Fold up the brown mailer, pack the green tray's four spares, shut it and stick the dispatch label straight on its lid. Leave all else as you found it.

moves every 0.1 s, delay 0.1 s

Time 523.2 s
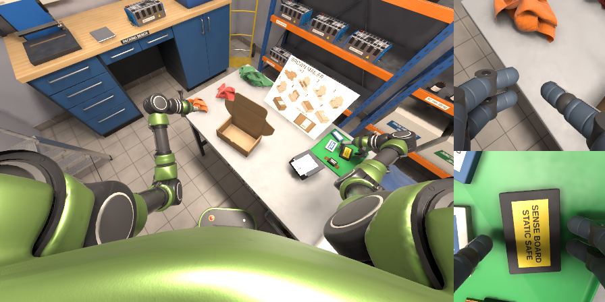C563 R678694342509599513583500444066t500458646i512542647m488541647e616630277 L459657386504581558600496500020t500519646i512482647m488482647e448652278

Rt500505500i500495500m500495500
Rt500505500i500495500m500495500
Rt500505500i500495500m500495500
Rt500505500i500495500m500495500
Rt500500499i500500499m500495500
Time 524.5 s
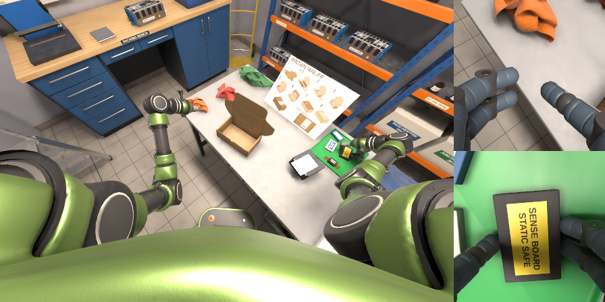C563 R679696342509599512583499444051t500466645i512535647m488535646e617630277 L459657386504581558600496500020t500519646i512482647m488482647e448652278

Rt500512497i500489498m500487498
hold
Rt500512498
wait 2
R498496499
R498490499
R497473499500499501500
R497454499500499501500
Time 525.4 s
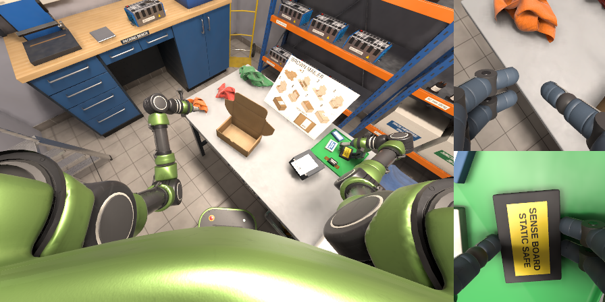C563 R678695341509599512583500444050t500467645i512534646m488534646e616630277 L459657386504581558600496500020t500519646i512482647m488482647e448652277

R499438500501501499500
R499433502503504496500
R488442505504507493500
R470458506505508492500
R444477505504507492500
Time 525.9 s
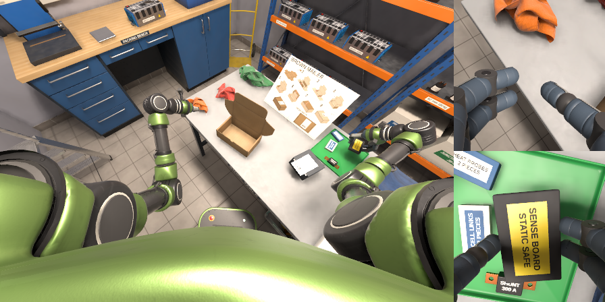C563 R677674343513598515580498441050t500467645i512534646m488534646e614632276 L459657386504581558600496500020t500519646i512482647m488482647e448652278

R421492501504505493500
R402503495504503495500
R391509489
R387510481
R386509475502500501500
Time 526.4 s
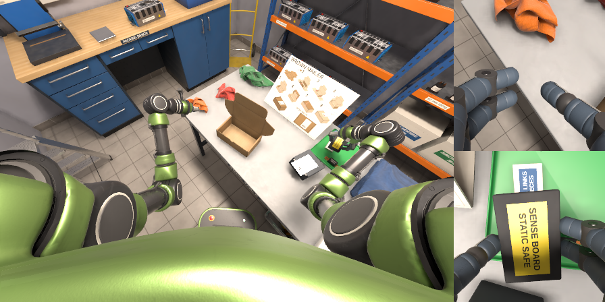C563 R646672343522596518577494436050t500467645i512534646m488534646e592648267 L459657386504581558600496500020t500519646i512482647m488482647e448652277

R386507469501499502500
R387504464501498503500
R390500461500498504500
R393498461499498505500
R402496468498499506500
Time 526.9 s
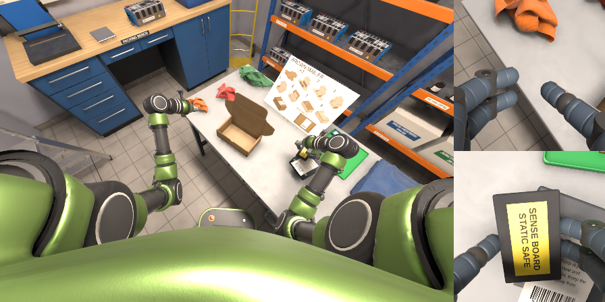C563 R603674332520596520577497437050t500467645i512534646m488534646e566657246 L459657386504581558600496500020t500519646i512482647m488482647e448652278

R409497479498499506500
R416499498498500505500
R417501516498501503500
R415501534500502501500
R412500547502502499500
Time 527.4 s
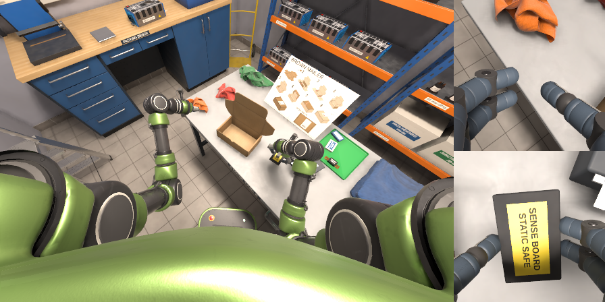C563 R569674329516597517577499437050t500467645i512534646m488534646e560657231 L459657386504581558600496500020t500519646i512482647m488482647e448652278

R413497558504501499500
R417495566505500500500
R422493575
R427494578
R441506567500500501500
